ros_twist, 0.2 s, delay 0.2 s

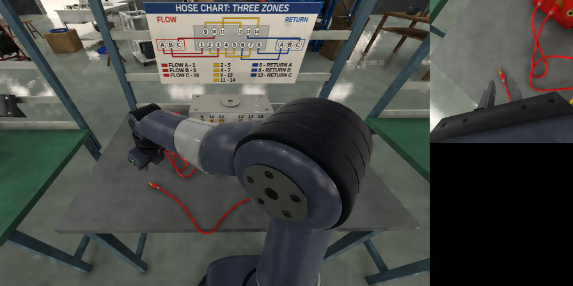R 387 371 136, 18 28 -94, 84 -54 0, 28. Base. Head 0 44. Camera 23 154 585, 72 0 -69, 0 -100 0

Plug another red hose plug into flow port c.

twist: {linear: {x: 0.005, y: 0.007, z: -0.109}, angular: {x: 0.26, y: -0.13, z: 0.04}}
gripper: {position: 0.032}
cmd_vel: {linear: {x: 0.000, y: 0.000}, angular: {z: 0.00}}
head: {pan: 0.00, tilt: 0.00}
